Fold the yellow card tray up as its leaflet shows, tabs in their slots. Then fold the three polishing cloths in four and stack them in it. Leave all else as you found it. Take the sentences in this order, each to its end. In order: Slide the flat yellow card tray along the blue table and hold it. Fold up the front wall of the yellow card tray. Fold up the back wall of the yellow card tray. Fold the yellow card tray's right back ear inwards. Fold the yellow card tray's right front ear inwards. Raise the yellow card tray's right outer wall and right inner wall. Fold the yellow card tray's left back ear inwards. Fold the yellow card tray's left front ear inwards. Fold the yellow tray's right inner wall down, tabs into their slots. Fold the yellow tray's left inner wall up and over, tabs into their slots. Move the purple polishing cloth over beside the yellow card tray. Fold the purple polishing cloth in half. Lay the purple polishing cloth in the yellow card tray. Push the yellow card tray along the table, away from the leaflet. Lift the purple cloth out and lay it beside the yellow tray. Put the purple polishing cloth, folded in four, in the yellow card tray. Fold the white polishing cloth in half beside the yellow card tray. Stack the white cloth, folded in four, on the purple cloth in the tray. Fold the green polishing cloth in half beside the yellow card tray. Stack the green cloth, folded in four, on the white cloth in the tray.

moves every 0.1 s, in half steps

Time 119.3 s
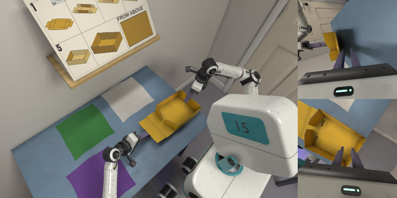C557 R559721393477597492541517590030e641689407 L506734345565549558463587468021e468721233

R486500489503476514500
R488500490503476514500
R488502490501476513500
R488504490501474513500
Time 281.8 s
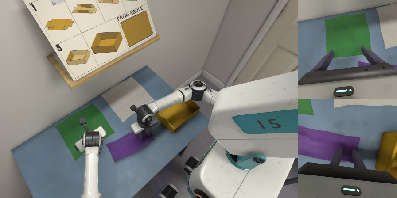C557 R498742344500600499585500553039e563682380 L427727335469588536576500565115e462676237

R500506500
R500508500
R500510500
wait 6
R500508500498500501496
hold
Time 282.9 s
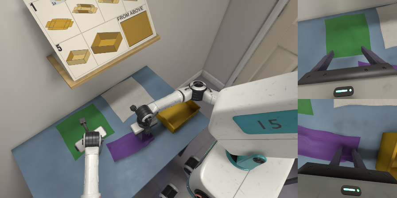C557 R497743344500600500585500553039e563682380 L427727335469588536576500565115e462676237

hold
hold
hold
hold
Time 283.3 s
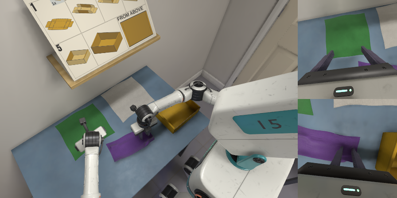C557 R498743344500600500585500553035e563682380 L427727335469588536576500565115e462676237

R499508498500500500495
hold
hold
hold
R499508498498500501495
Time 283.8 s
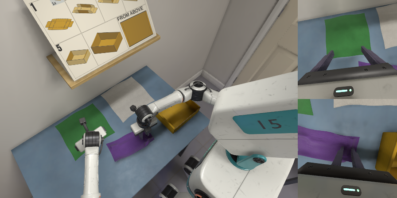C557 R498743344501600500585499552030e563682380 L427727335469588536576500565115e462676237

hold
R499508498498500501497
hold
R499508498500498500497
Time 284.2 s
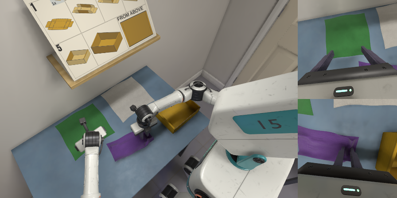C557 R497743344500600500585500552023e563682380 L427727335469588536576500565115e462676237

hold
R497508499
R497508499498500501500
R499508498499500503494
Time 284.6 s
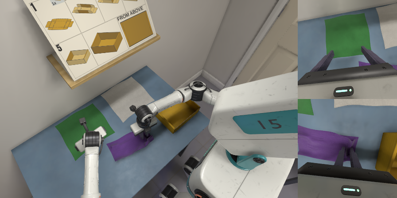C557 R497743344501600500585500553020e562682380 L427727335469588536576500565115e462676237

R499508498
hold
hold
R499508498498500501495
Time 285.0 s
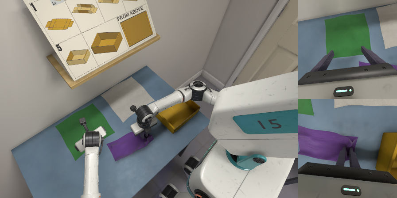C557 R497743344500600500585500553010e563682380 L427727335469588536576500565115e462676237

hold
hold
hold
R497510499500500500497
hold
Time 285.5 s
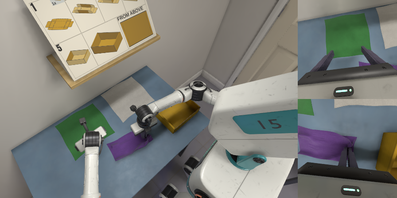C557 R497743344500600500585500553006e563682380 L427727335469588536576500565115e462676237

hold
R499508498
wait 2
R497508497
hold
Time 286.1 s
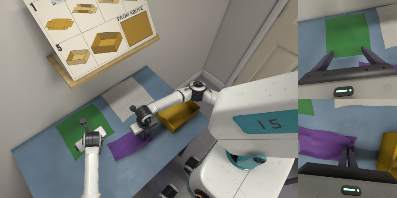C557 R497743344500600500585500552006e562682380 L427727335469588536576500565115e462676237

R499508498
hold
R499508498498500501495
hold
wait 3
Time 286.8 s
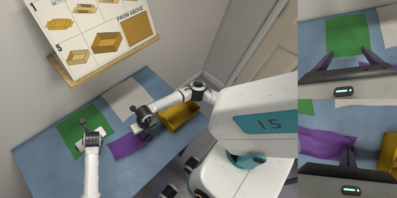C557 R497743344500600500585501552002e562682380 L427727335469588536576500565115e462676237

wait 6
R499510498
hold
hold
R497498499
R497486497
R494472496
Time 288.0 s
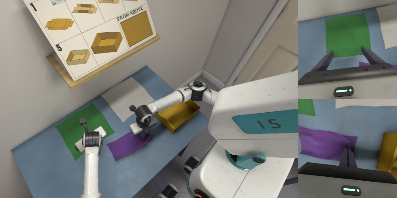C557 R496742343500600499585501552002e562681380 L427727335469588536576500565115e462676237

R493462494
R494462496
R495466498
R496472495
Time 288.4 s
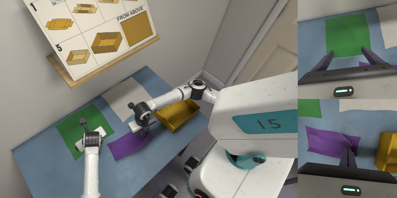C557 R495733342499600499585501552002e560677379 L427727335469588536576500565115e462676237

R498480496
R497490499
hold
R500500500
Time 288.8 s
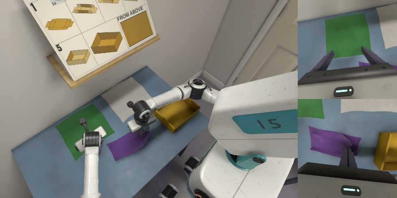C557 R494731342500600499585501553002e560675378 L427727335469588536576500565115e462676237

hold
R500502500
R500508500
R500518500
R500526500502500499500
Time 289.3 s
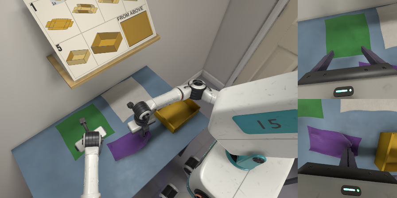C557 R494733342500600499585501552002e560676378 L427727335469588536576500565115e462676237

R499532498
R499534498
R497532499
R498526501
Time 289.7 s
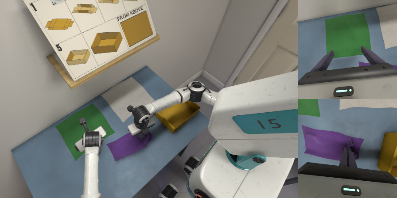C557 R494740342500600500585500552002e560679377 L427727335469588536576500565115e462676237

R500518500
R500510500
hold
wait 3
R500502500
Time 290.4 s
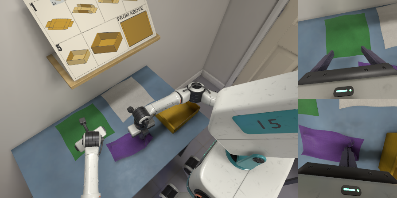C557 R494742342500600500585500552002e560681377 L427727335469588536576500565115e462676237

R500504500
R500506500
hold
R500504500
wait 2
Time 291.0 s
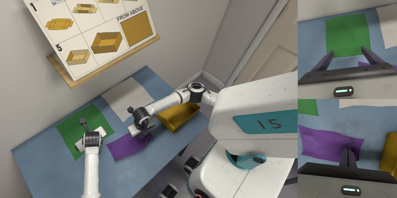C557 R494743342500600500585500552002e560681377 L427727335469588536576500565115e462676237

R505504502500500500510
R508504503500500500514
R509504505
R509504507499500498519
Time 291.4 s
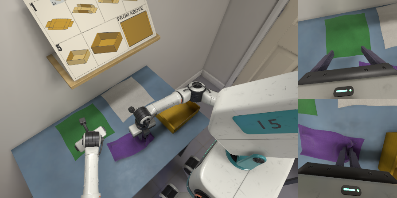C557 R495743342500600500585500553024e561681378 L427727335469588536576500565115e462676237

R509504507
R509504507500500500508
R509504507
R509504507500500500508
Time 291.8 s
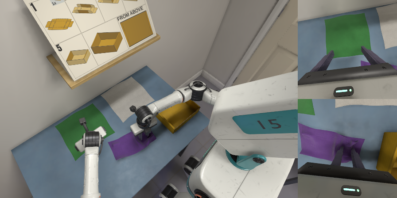C557 R497743343499600500585500553040e562681380 L427727335469588536576500565115e462676237

R509504505
R509504505
hold
hold
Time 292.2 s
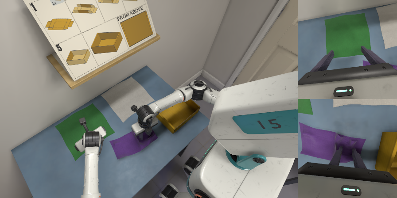C557 R498743344500600500585500553040e563682381 L427727335469588536576500565115e462676237

R501496502
R501490502499500498510
R500484500
R498484496500500500530
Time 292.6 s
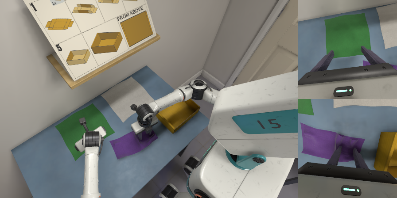C557 R498740344500600500585500553059e563681381 L427727335469588536576500565115e462676237

R491490489
R485498480
R489502485
R496502495
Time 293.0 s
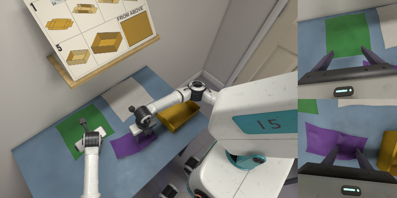C557 R496740341500600500585500553070e561680378 L427727335469588536576500565115e462676237

hold
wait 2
R497494499
R497488499
R494484496
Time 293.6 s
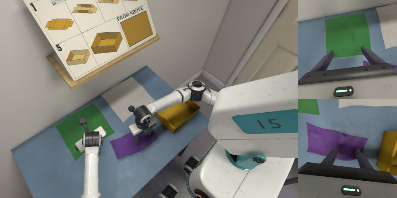C557 R496739341500600500585500553070e560679378 L427727335469588536576500565115e462676237

R489486494500502500500
R481492491500506500500
R476498489500508500500
R476506489500508500500
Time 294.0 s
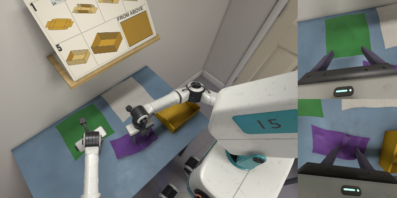C557 R492737339501600500587500550070e557677375 L427727335469588536576500565115e462676237

R481512491501506502500
R489518496
R497522499
R500520500500500500500
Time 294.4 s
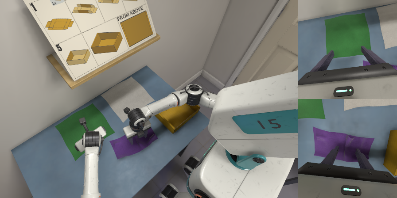C557 R489740338500600500588500547070e556679372 L427727335469588536576500565115e462676237

R500514500
hold
R500502500
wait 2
R500502500
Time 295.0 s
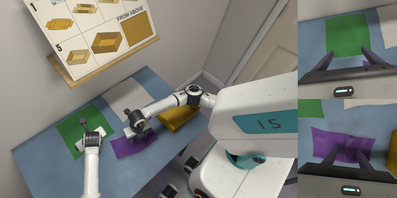C557 R489742338500600500588500547070e556680372 L427727335469588536576500565115e462676237

R500506500
R500508500
R500508500
R500510500
hold
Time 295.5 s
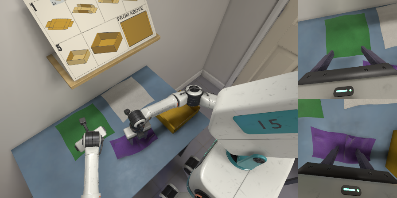C557 R489743338500600500588500547070e556680372 L427727335469588536576500565115e462676237

hold
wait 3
R503510501500500500506
R506510504500500500512
R509510505
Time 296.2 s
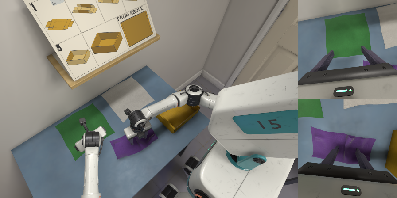C557 R490743338500600500588500547075e556680372 L427727335469588536576500565115e462676237

R509510505499500498518
R508510503
R509510505500500500506
R509510507
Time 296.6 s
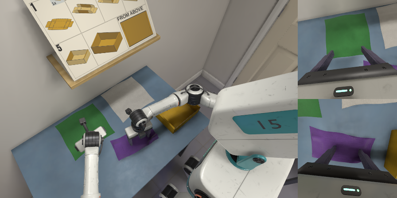C557 R491743339500600500588500548093e557680374 L427727335469588536576500565115e462676237

R509510505499502498506
R509510505
R509510505500500500500
hold
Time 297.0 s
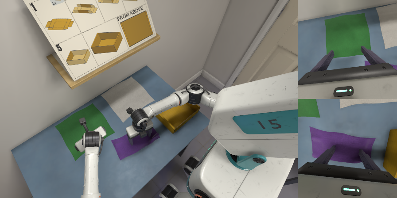C557 R492743340500600500588500547098e558680375 L427727335469588536576500565115e462676237

hold
hold
R503500501
R503492501
R501480502
